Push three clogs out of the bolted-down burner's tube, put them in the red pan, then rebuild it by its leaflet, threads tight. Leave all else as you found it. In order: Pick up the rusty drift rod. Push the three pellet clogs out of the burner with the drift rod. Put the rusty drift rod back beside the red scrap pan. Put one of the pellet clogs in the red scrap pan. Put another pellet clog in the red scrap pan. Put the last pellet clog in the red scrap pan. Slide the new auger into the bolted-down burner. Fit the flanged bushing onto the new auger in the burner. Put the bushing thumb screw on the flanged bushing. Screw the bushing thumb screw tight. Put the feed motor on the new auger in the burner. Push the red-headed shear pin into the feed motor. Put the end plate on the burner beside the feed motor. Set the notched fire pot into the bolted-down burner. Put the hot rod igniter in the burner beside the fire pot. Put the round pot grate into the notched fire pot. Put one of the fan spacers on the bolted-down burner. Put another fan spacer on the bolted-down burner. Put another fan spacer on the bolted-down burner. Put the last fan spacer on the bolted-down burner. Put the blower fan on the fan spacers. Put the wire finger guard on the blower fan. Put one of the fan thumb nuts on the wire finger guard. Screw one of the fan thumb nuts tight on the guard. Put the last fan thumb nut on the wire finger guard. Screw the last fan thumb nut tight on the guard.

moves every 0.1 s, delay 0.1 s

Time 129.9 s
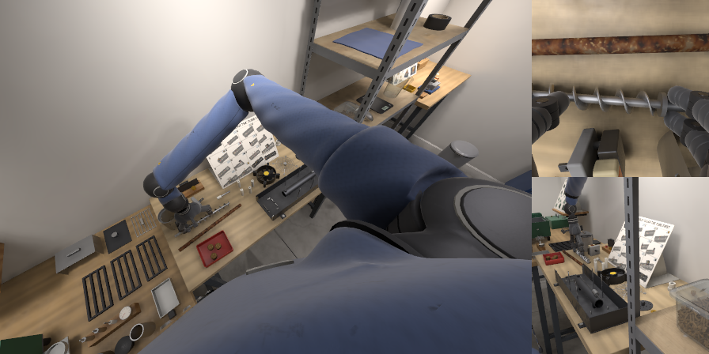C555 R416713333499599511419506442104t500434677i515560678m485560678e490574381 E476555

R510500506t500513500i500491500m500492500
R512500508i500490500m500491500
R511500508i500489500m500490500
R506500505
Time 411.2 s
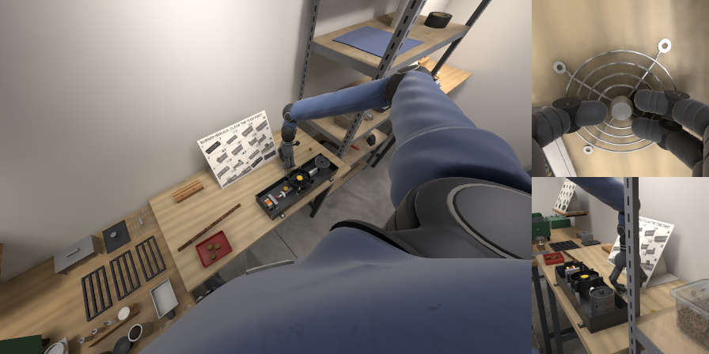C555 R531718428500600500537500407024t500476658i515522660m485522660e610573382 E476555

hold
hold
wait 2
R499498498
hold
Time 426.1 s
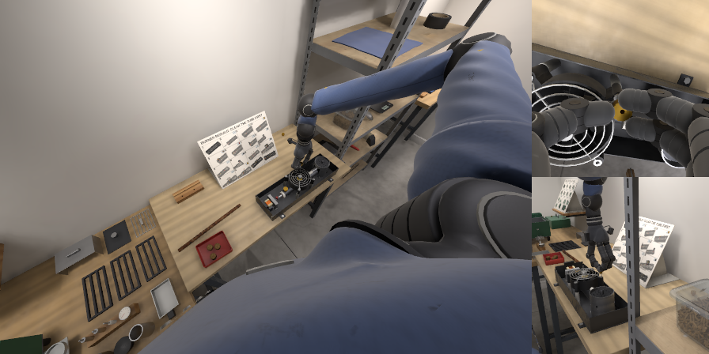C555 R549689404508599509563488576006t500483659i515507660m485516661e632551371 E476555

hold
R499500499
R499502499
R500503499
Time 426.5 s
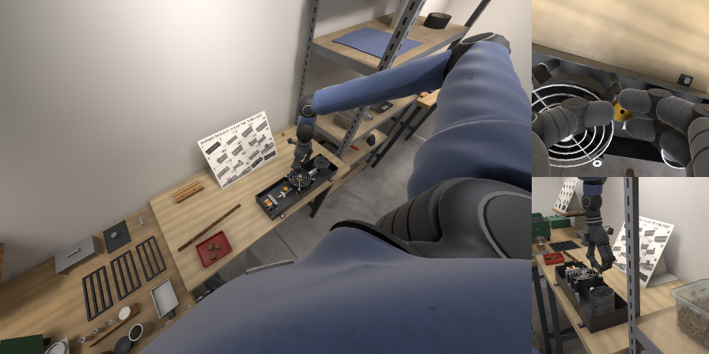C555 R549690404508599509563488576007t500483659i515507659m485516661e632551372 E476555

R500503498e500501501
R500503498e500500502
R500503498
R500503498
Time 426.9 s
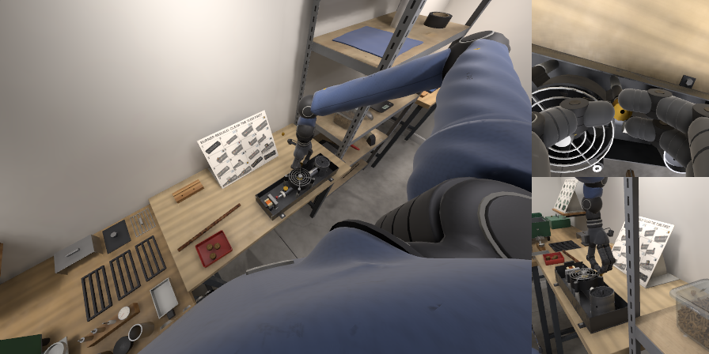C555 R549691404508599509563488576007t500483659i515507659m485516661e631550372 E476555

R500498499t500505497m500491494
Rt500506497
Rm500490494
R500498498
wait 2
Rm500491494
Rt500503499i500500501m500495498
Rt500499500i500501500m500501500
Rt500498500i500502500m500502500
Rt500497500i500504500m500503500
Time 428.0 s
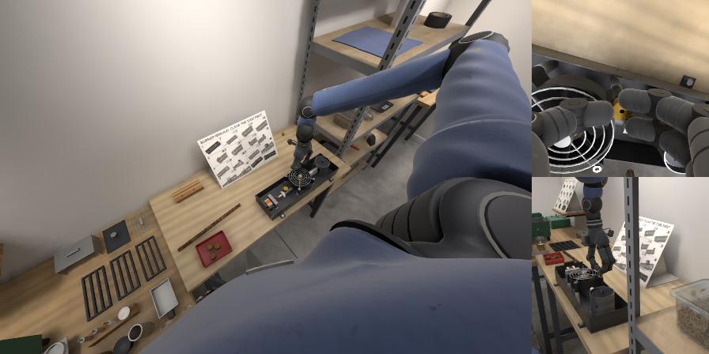C555 R549691404508599509563488576008t500482659i515507660m485516661e631550372 E476555

Rt500496500i500505500m500505500
Rt500493500i500511500m500507500
Rt500496499i500514500m500504499
Ri500517501
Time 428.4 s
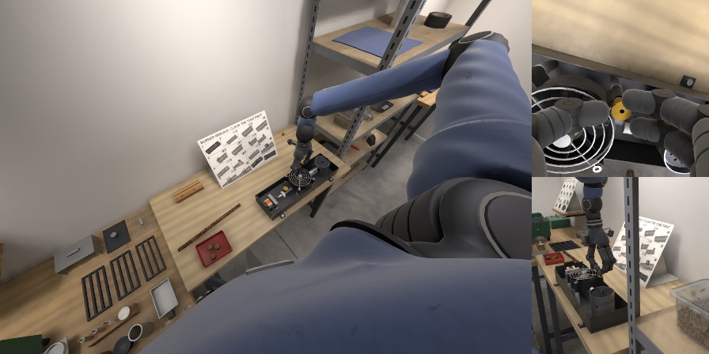C555 R549691404508599509563488576021t500476659i515516659m485522661e631550372 E476555

Ri500508501
Ri500502501
hold
hold
R500501499496500504500
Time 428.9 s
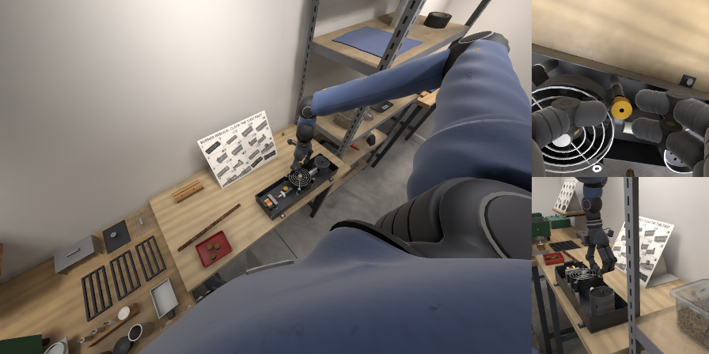C555 R549691404508599509563488576025t500476658i515523660m485522660e631550372 E476555

R501502499492500508500
R502501499493500507500
hold
hold
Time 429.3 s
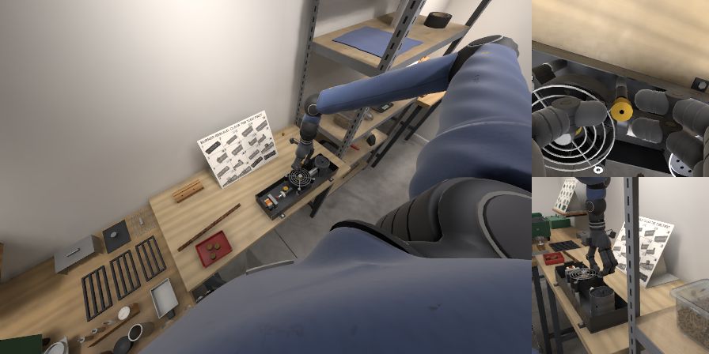C555 R549692404500600500564500577025t500476658i515523660m485523660e635552369 E476555

hold
Rt500505500i500495500m500495500
hold
R500499498i500495500m500495500
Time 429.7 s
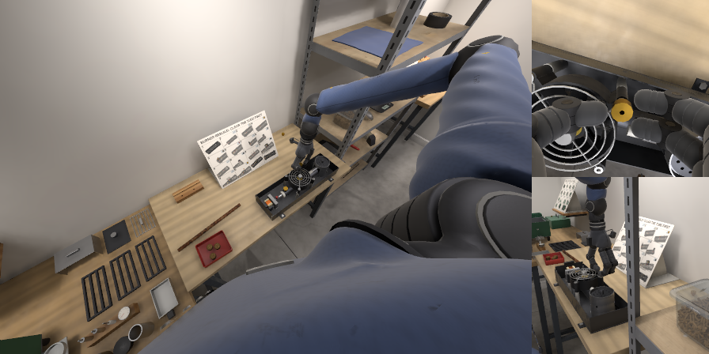C555 R549692404500600500564500577021t500478658i515521660m485521660e636551369 E476555

Rt500503500i500495500m500495500
Rt500503500i500495500m500495500
Rt500498500i500495500m500495500
Ri500495500m500498500
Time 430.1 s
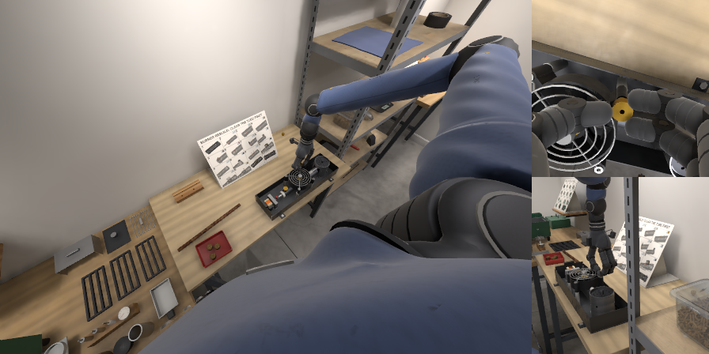C555 R549692404500600500564500577012t500480658i515514660m485515661e636552369 E476555

Rt500502499i500498499m500498499
Rt500507497i500496497m500496497
Rt500510496i500495496m500493496
Rt500507497i500496497m500495497
Rt500507497i500494497m500493497
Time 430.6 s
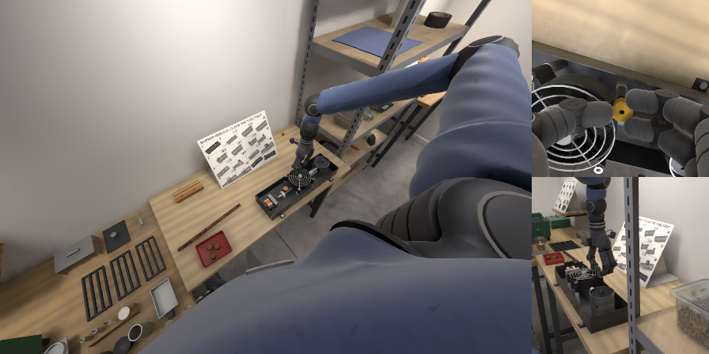C555 R549692404500600500564500577009t500482658i515514660m485514660e636552369 E476555

Ri500493497
Rt500507497m500492497
hold
R499498499501510500500t500508496i500492496m500492496
R499498499501529500500
R499498499500543500500t500509496m500491496e501505499
R499498499500548500500
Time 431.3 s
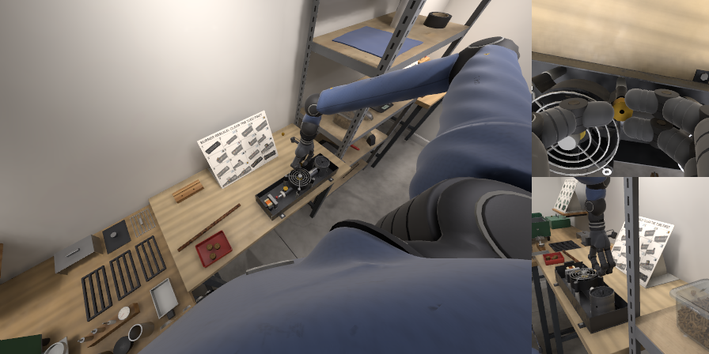C555 R549692404500600501583500556009t500482658i515513660m485514660e636553369 E476555

R499499499500548500500
R499499499500548500500e503506498
R500499499500548500500
R500499499501548500500
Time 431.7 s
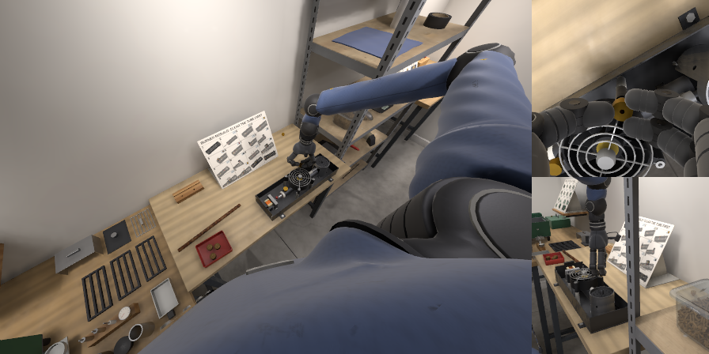C555 R549693404500600500599500488009t500483658i515514660m485514661e637555368 E476555

R500499499501548500500e503503498
R500499499500548500500
R499499499500548500500
R499499498500548500500
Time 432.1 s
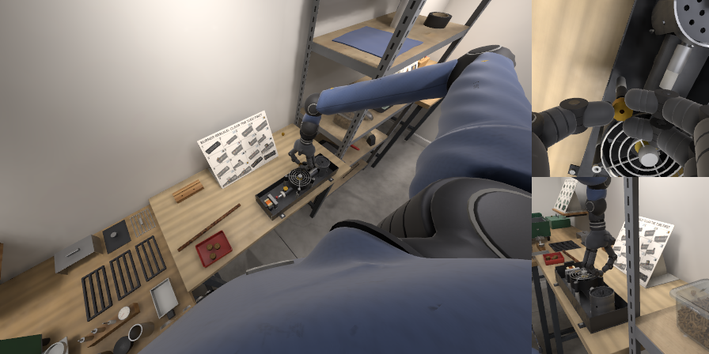C555 R549692405500600500567500426009t500483658i515514660m485514661e637557368 E476555

R500499498501548501500e503504497
R500499498501548500500
R500499498500547500500
R499499498500548500500
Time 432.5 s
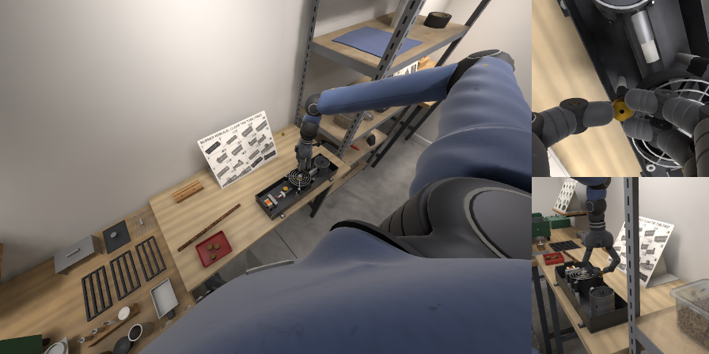C555 R549692405500600501502501400009t500482658i515513660m485513661e638559367 E476555

R499499498500548500500e503504498
R499499498500548501500
R499499498500548500500
R499499498500548500500e501503499
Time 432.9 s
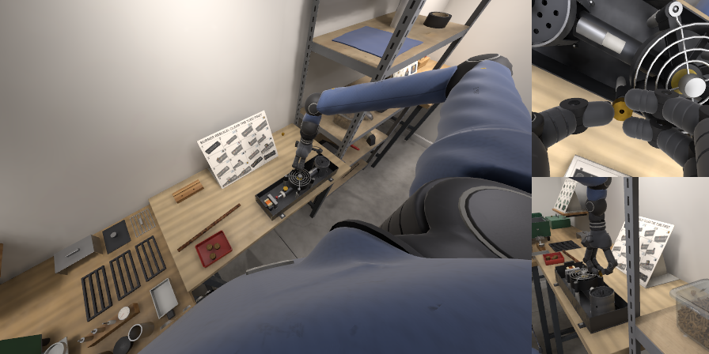C555 R549692405500600501436500423009t500482658i515513660m485513661e639561366 E476555

R499499498500548500500
R499499498500548500500
R499499498500548500500
R498499498501548500500e503503498
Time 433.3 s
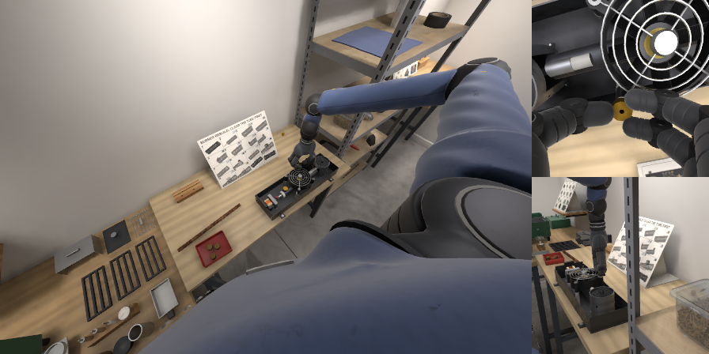C555 R549692404500600500401500484009t500482658i515513660m485513661e640563365 E476555

R498499498501548500500
R498499498500548500500
R498499498500548501500
R498499498500548501500e500503499
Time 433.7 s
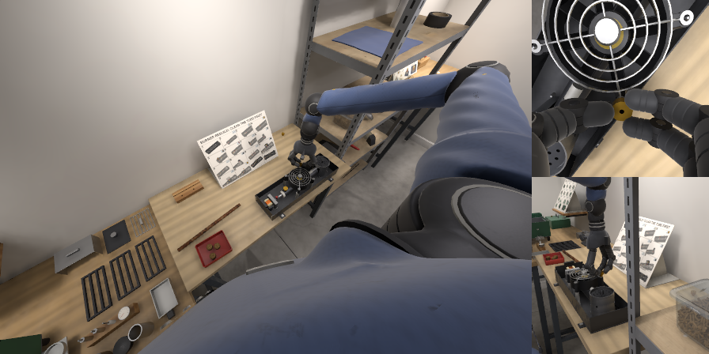C555 R549692404500600501415500553009t500482658i515513660m485513661e640564364 E476555

R498499498500547500500
R498499499500547500500
R498499499500548500500
R498499499500548501500e500504499
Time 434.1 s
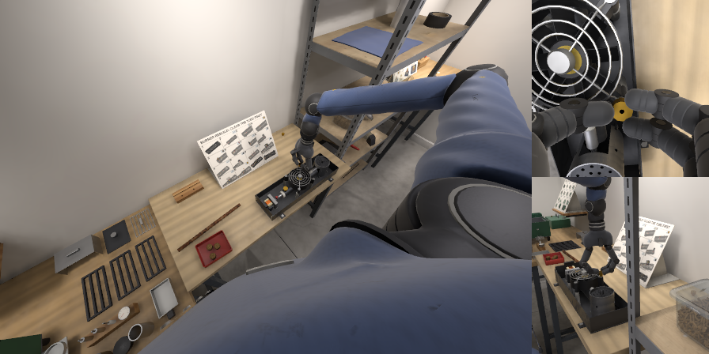C555 R549692404500600501471499596009t500482658i515513660m485513661e640566364 E476555

R498499499500540501500
R498499499500522500500
hold
hold
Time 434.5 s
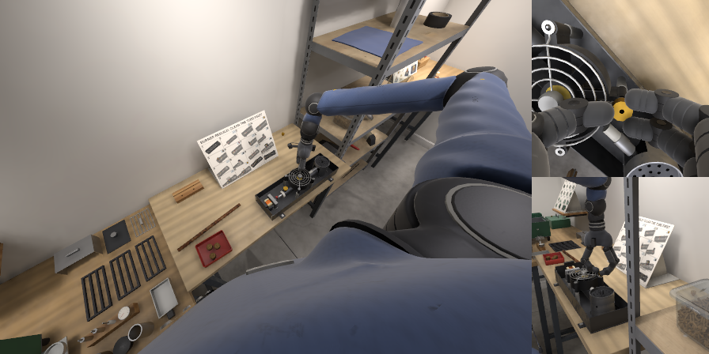C555 R549692404500600500517500599009t500482658i515513660m485513661e640566364 E476555

R499498499500500500500
hold
hold
hold
R500498499500500500500
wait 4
Rt500505498i500495498m500495497
Rt500501500i500499500m500499500
Rt500499500i500501500m500501500
Rt500497500i500503500m500503500
Rt500496500i500505500m500504500
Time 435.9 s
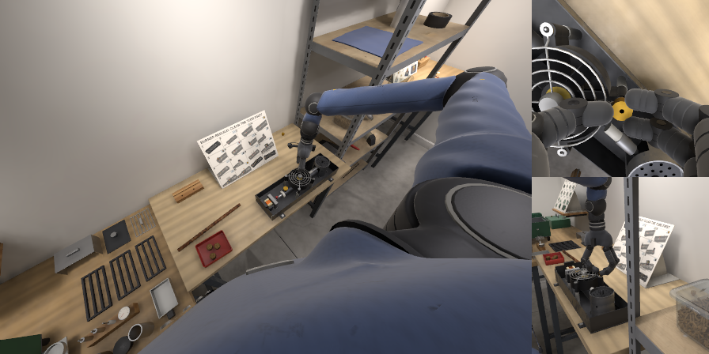C555 R549692404500600500517500598011t500481659i515514661m485514661e641566364 E476555

R499499498t500493501i500509500m500509500
Rt500494500m500507500
Rt500498500i500505499m500505499
hold
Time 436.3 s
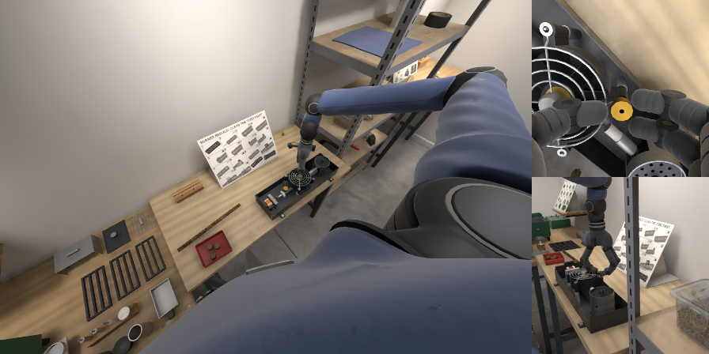C555 R549692404500600500517500598025t500475659i515522661m485522661e640566364 E476555

hold
R499499499501491500500
R499499499501474500500
R499499499500462500500
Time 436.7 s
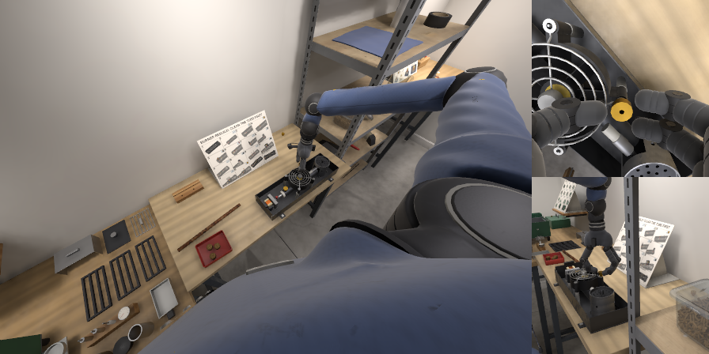C555 R549692404500600501500499600025t500476659i515523660m485523660e641566364 E476555

R499499499500456500500e500495501
R500499499500453500500
R500498499500452500500
R500498499500452499500
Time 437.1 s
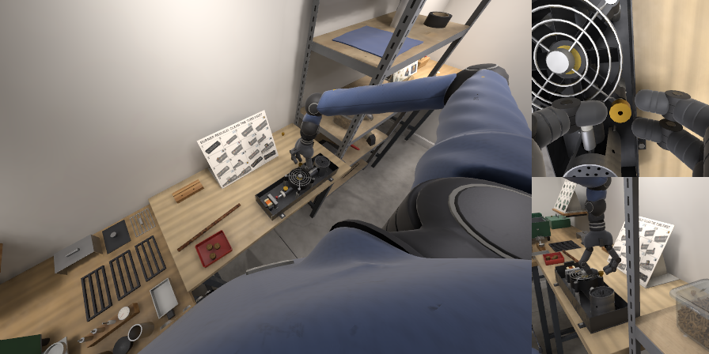C555 R549692404500600501437499578025t500476659i515523660m485523660e640564364 E476555

R500498499500452499500e498497502
R499499499500452500500
R499498499500451500500
R500498499501451500500e499495501
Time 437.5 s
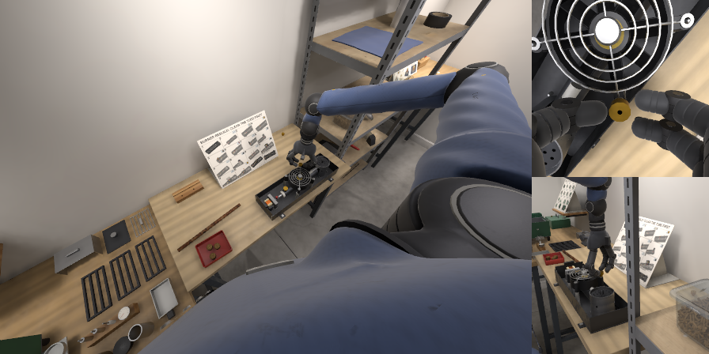C555 R549692404500600500401500516025t500476659i515523660m485523660e640564365 E476555

R500498499501452500500
R499498499500452500500
R499499499500452499500
R499498499500452499500e499495502
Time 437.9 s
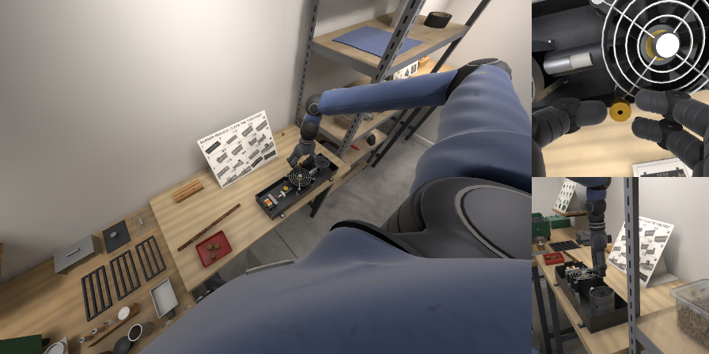C555 R549692404500600501415500447025t500476659i515523660m485523660e639562366 E476555

R499498499500452500500
R499498499500452500500
R499498499501452500500e499495501
R499498499501451500500
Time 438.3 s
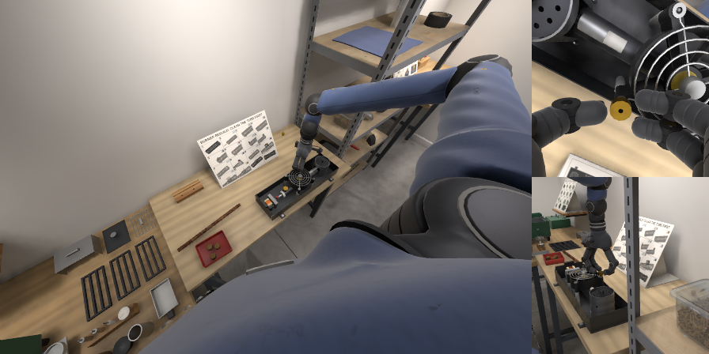C555 R549692405500600501471501404025t500476659i515523660m485523660e639559366 E476555

R499499498500451499500
R500499498500452499500
R499498499500452500500e499497501
R499498498500452500500
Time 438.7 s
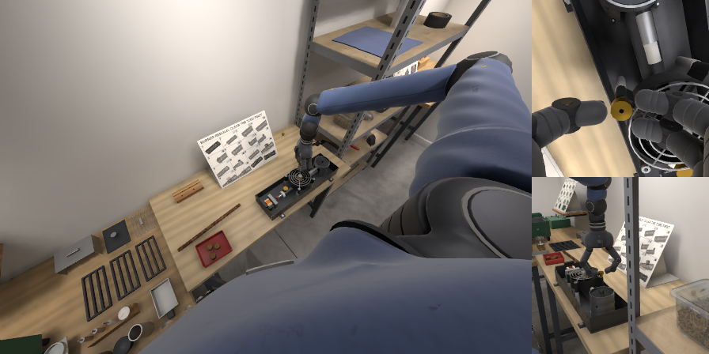C555 R549692404500600501542501409025t500476659i515523660m485523660e638558367 E476555

R499498498500452500500e498494502
R500499498500452500500
R499498499501452500500
R499499498501451499500
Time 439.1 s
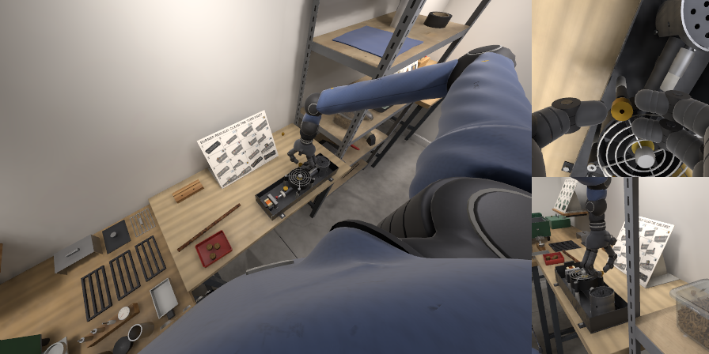C555 R549692404500600501592501460025t500476659i515523660m485523660e637556368 E476555

R499498498500451499500e497494503
R499498498500452500500
R500498499500452500500
R500498498500452500500
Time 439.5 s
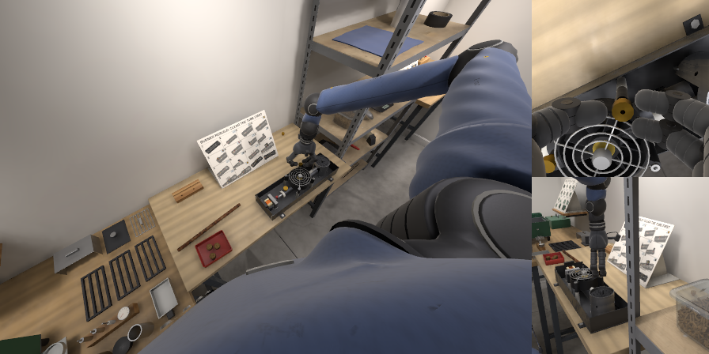C555 R549692404500600501595500531025t500476659i515523660m485523660e637553368 E476555

R499498498500452500500e497495502
R500499498500454500500
R500499499500470500500
R500498499500489500500
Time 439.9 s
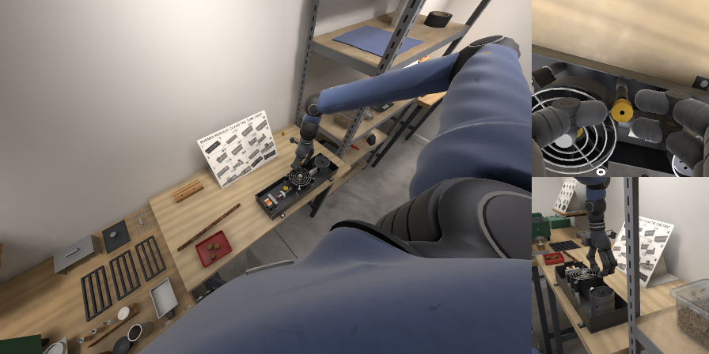C555 R549692404500600501560500580025t500476659i515523660m485523660e636551369 E476555

hold
hold
Rt500506500i500497500m500497500
Rt500507500i500495500m500495500
Rm500495500
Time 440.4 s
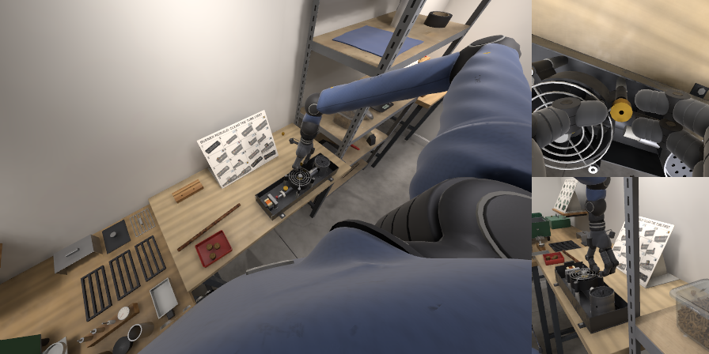C555 R549692404500600501559500581024t500476659i515523660m485522660e636551369 E476555

Rt500504500i500495500m500495500
Rt500498499i500495500m500495500
Ri500495500m500495500
Ri500495500m500495500
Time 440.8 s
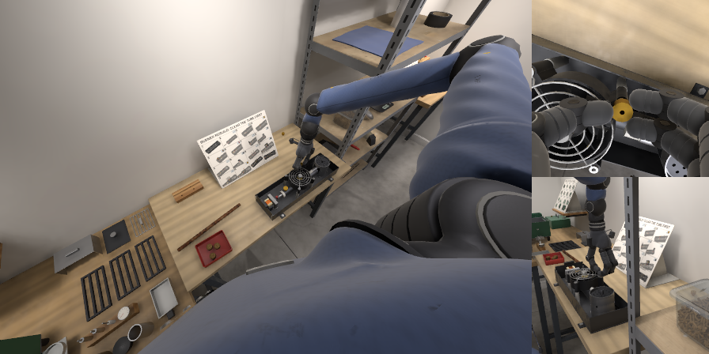C555 R549692404500600501559500581013t500481659i515516660m485516660e636551369 E476555

Rt500499500i500495500m500495500
Ri500495500m500500499
Rt500502500i500499500m500499499
Rt500506498i500497498m500496498
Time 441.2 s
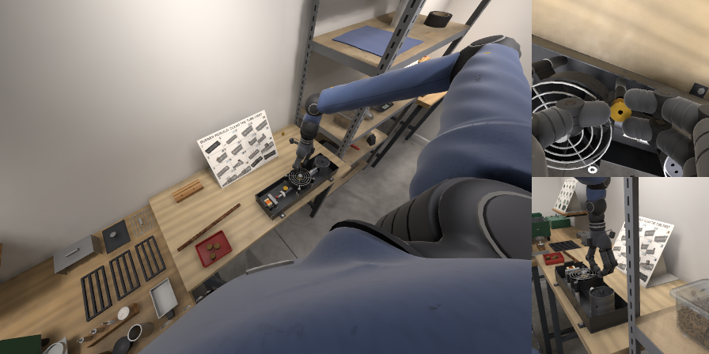C555 R549692404499600501559500581011t500479659i515512661m485513660e636551369 E476555

Rt500509496i500495496m500493497
R499499498500502499500t500509495i500493495m500492496
R499499498500517500500t500509496i500491495m500490496
R499498498500536500500e501504499
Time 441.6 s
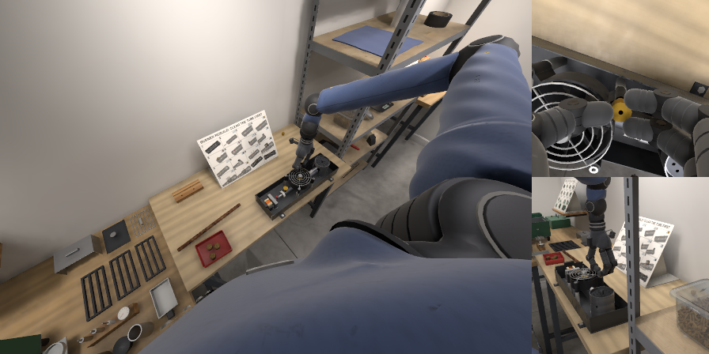C555 R549692404500600501567500575009t500482658i515513660m485513660e636552369 E476555

R499498498500547500500
R498499498501549500500m500490495
R499499498501549500500e503505498
R499499498500549501500
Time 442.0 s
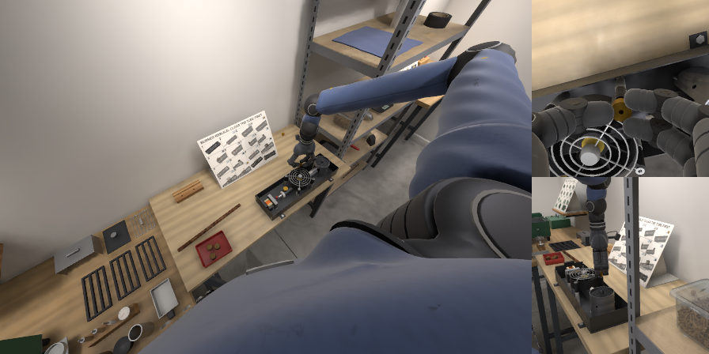C555 R549692404500600501599499514008t500482658i515513661m485513661e636554368 E476555

R499499498500550501500
R499499498500550500500
R498499498500549500500e501506499
R498499498501549500500
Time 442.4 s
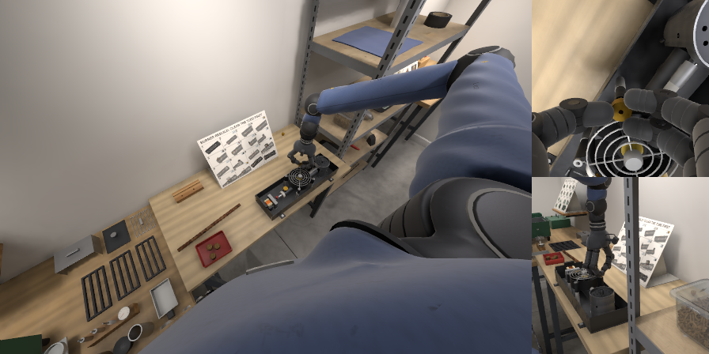C555 R549692404500600500583500444008t500482658i515513661m485513661e637556367 E476555

R498499498501549500500e503504498
R499499498500549500500
R499499498500548500500
R499499498501549500500e502505498
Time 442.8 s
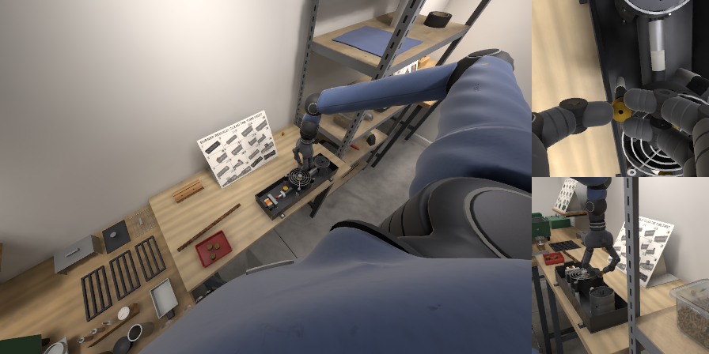C555 R549692404500600500526500403008t500482658i515513661m485513661e638558367 E476555

R499499498501550500500
R499499498500549501500
R499499499500549501500e502504498
R499499499500549500500
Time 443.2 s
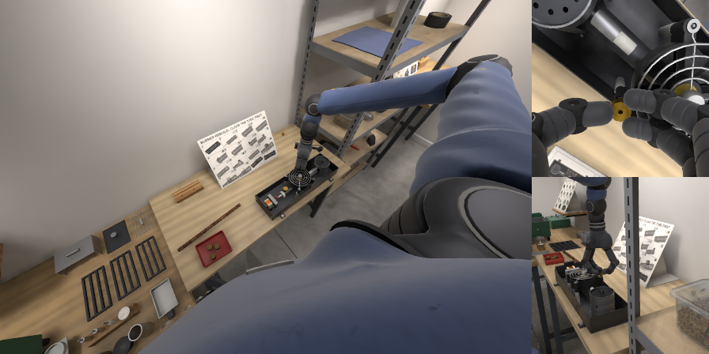C555 R549692404500600500455500411008t500482658i515512661m485513661e639560366 E476555

R499499499501549500500
R499499499501549500500
R499499498500549500500e501503499
R499499498500549500500
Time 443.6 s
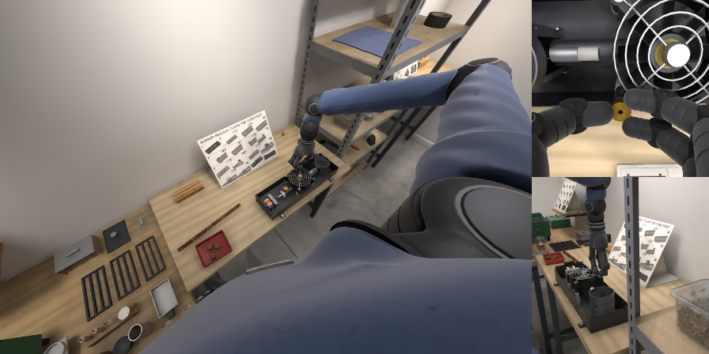C555 R549692404500600501407500463008t500482658i515512661m485513661e639562365 E476555

R499499498500549500500
R499499498500548500500
R499499498500548500500e501503499
R499499498500549500500
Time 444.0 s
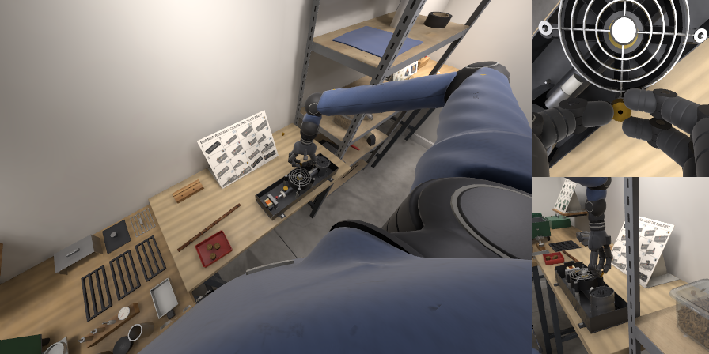C555 R549692404500600501406500534008t500482658i515512661m485513661e640563365 E476555

R499500498500549500500
R499500498500548500500
R499500498500548500500e501503499
R499500498500548500500
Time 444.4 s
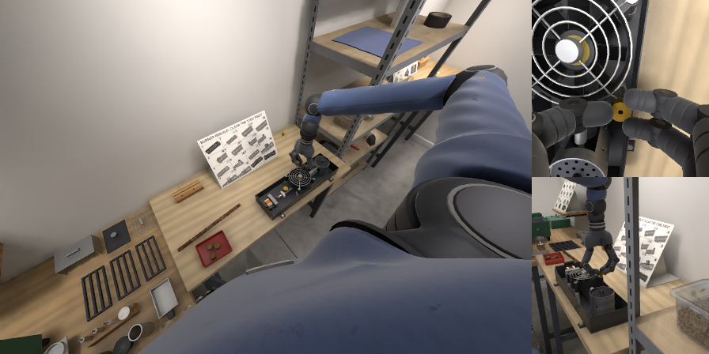C555 R549692404500600501452499588008t500482658i515512661m485513661e640565364 E476555

R499500498500549500500
R499500498500548500500
R499500497500534500500e501503499
R499500497500515500500
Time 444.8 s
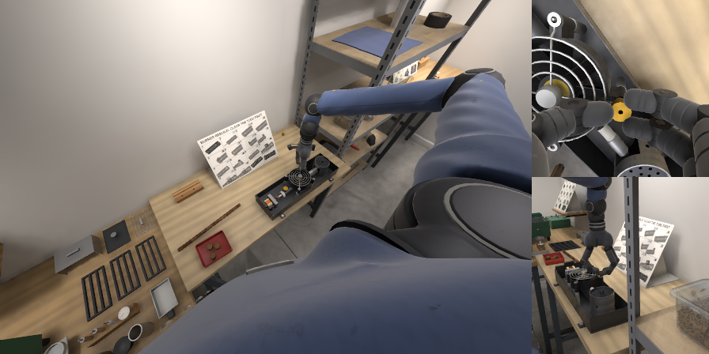C555 R549692404500600501514499599008t500482658i515512661m485513661e640567364 E476555

hold
hold
R500498499500500500500
hold
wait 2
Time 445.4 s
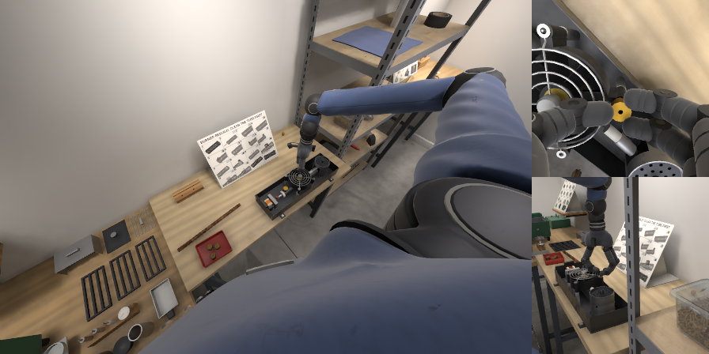C555 R549692404500600501518499598009t500481659i515512661m485513661e641566364 E476555

hold
Rt500504498i500495497m500495497
Rt500501500i500499500m500499500
Rt500498500i500502500m500502500
Rt500497500i500503500m500503500
R499499498t500496500i500505500m500505500
Rt500493500i500510500m500509500
Rt500495500i500508499
Rt500499500m500505499
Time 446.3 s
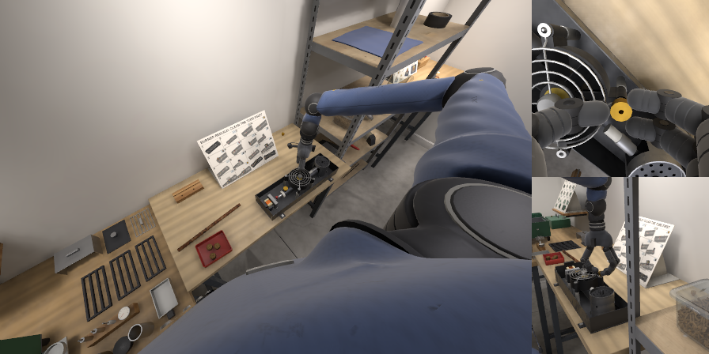C555 R549692404500600501518499598021t500476659i515519661m485519661e640567364 E476555

hold
hold
R500498499500490500500
R500499498500473500500
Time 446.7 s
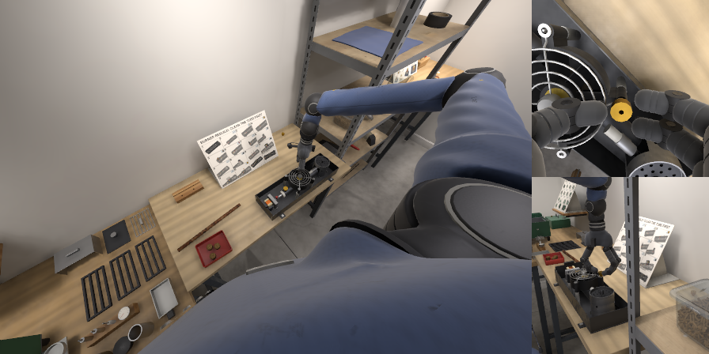C555 R549692404500600501512499599024t500476659i515523660m485523660e640566364 E476555

R499499498500462500500
R499499498500457500500e499497501
R499499499500454500500
R500499499500452500500
